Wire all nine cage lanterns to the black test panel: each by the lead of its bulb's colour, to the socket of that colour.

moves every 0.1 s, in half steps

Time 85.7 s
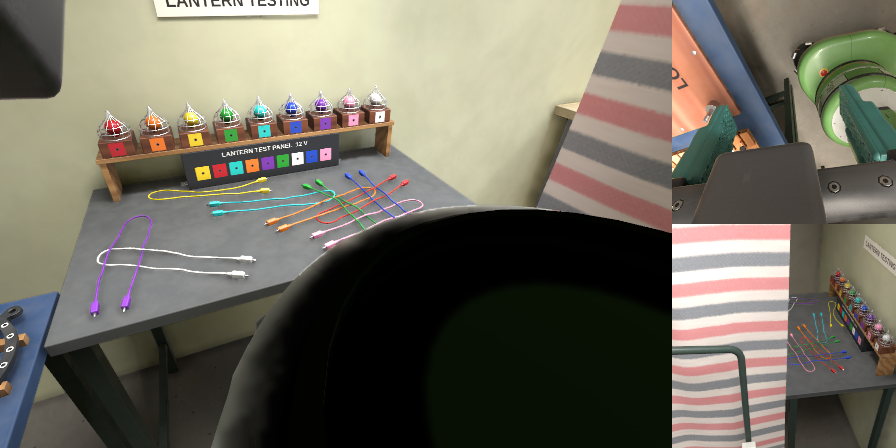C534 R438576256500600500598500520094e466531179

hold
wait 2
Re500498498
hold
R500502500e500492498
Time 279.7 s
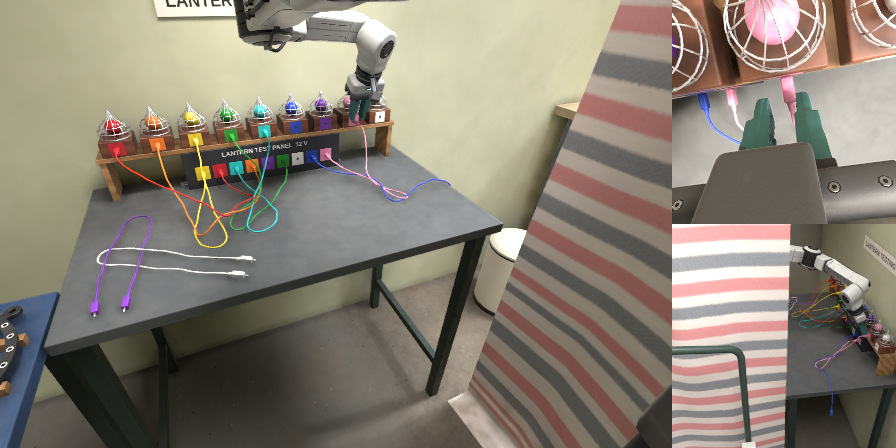C534 R516581513484591539593500537022e466510434

R480472401498528500500e409480448
R473484387498538502500e402482435
R463496383498546502500e401486422
R458504386498550500500e404490410
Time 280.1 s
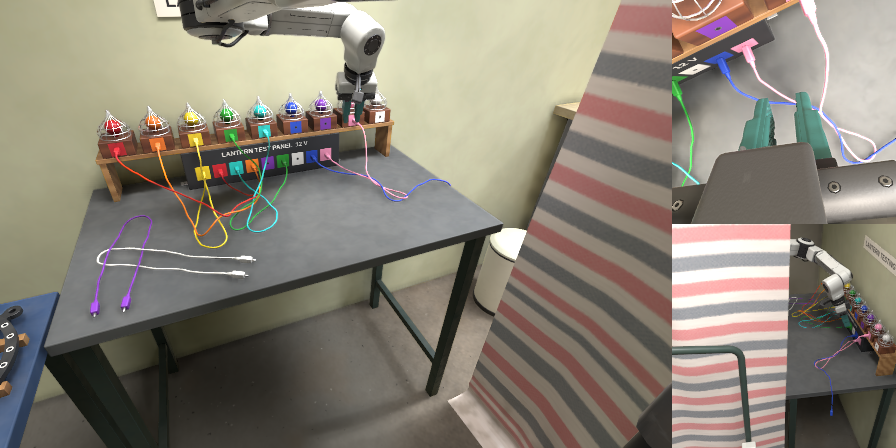C534 R510577490494591541599501512022e446507421

R455510391496552499500e411490404
R452512397496556499500e419486397
R449516400498556500500e428478395
R449518402498558500500
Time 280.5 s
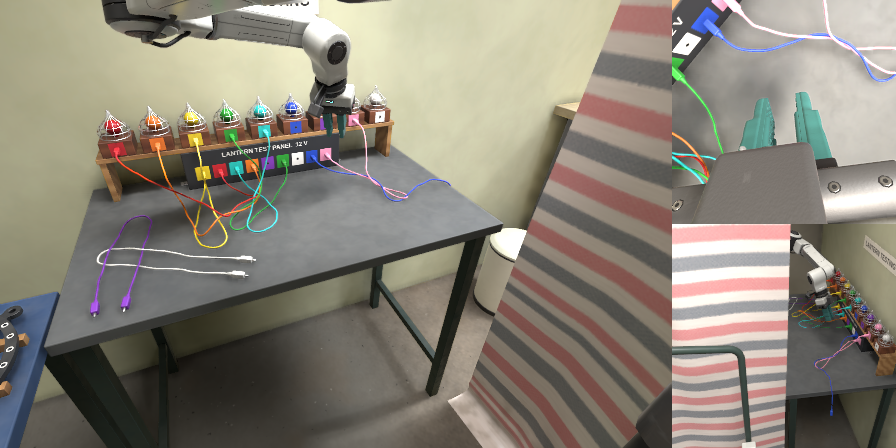C534 R500579468511592539596500473022e428504399

R448520406498558502500
R445520407498558502500e456500385
R445520407498558500500e465522373
R445522407498558500500e475524375
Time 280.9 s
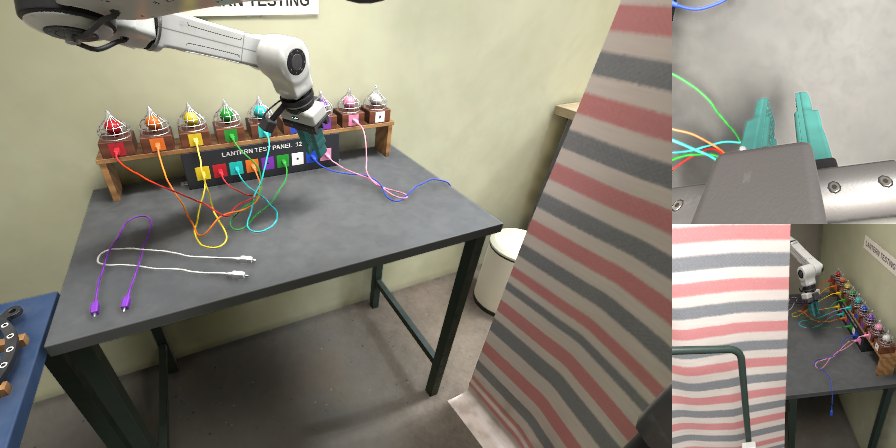C534 R488583448525592530576500435022e419503374

R443524407500558502500
R441526407500558502500e493510396
R441530407498558502500e501522398
R441534407498556500500e506516411
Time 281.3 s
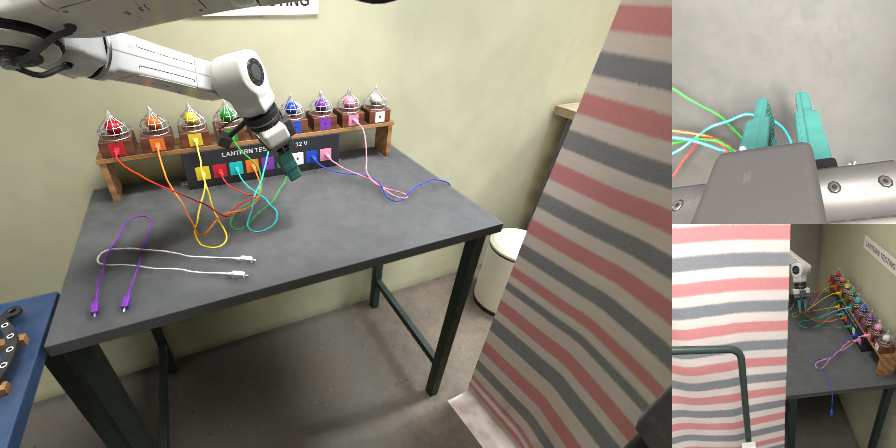C534 R476589428534593516543500410022e417506351

R439540406500554500500
R437546406500552502500
R442550413500548502500
R446554420500542502500
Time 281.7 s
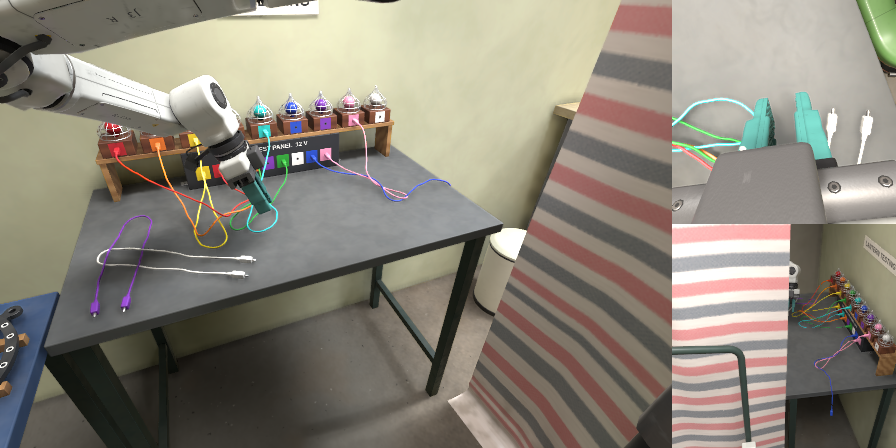C534 R463599408538593503507500400022e419507336

R454552434500534502500e509510471
R463548448500526502500e506510483
R475540466500516500500e506514491
R485530478500508500500
